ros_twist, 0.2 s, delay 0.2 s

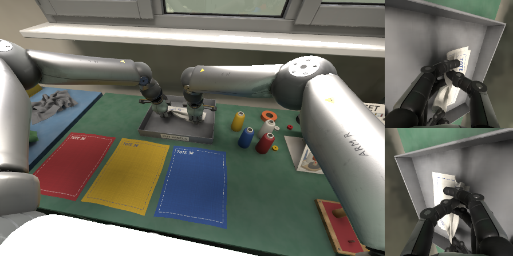R 682 81 861, 47 -1 -88, -88 0 -47, 0, tips 0 12 137, 23 -1 142, 0 24 147, -23 8 143. L 681 251 859, 46 0 -89, 89 1 46, 0, tips 0 4 140, 23 11 141, 0 -14 147, -23 -6 144. Base. Camera 133 14 1373, 65 11 -75, 16 -99 0

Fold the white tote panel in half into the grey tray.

right_twist: {linear: {x: -0.045, y: 0.002, z: -0.038}, angular: {x: 0.03, y: 0.09, z: 0.00}}
right_gripper: {position: 0.000}
right_thumb: {thumb_x: 0.000, thumb_y: 0.000, thumb_z: 0.000}
right_index: {index_x: 0.000, index_y: 0.000, index_z: 0.000}
right_middle: {middle_x: 0.000, middle_y: 0.000, middle_z: 0.000}
right_ring: {ring_x: 0.000, ring_y: 0.000, ring_z: 0.000}
left_twist: {linear: {x: -0.045, y: 0.002, z: -0.040}, angular: {x: 0.03, y: 0.09, z: 0.00}}
left_gripper: {position: 0.000}
left_thumb: {thumb_x: 0.000, thumb_y: 0.000, thumb_z: 0.000}
left_index: {index_x: 0.000, index_y: 0.000, index_z: 0.000}
left_middle: {middle_x: 0.000, middle_y: 0.000, middle_z: 0.000}
left_ring: {ring_x: 0.000, ring_y: 0.000, ring_z: 0.000}
cmd_vel: {linear: {x: 0.000, y: 0.000}, angular: {z: 0.00}}
